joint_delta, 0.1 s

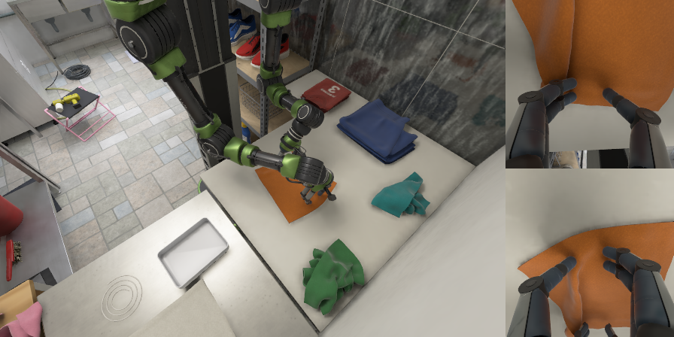R joints -25 18 85 33 -81 124, 544 56 889, 0 0 -100, -15 -99 0, 38, tips 0 -28 146, 12 27 147, -12 27 147. L joints -13 -13 122 41 -102 106, 352 86 889, 0 0 -100, -15 -99 0, 37, tips 0 28 146, 12 -27 147, -12 -27 147. Torso joints 669. Base. Camera 765 -378 1710, -47 32 -82, 59 81 -2

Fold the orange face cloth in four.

R498500494500506498499t500500500i500500500m500500500 L501500494499504495500t500500500i500500500m500500500 B500500500
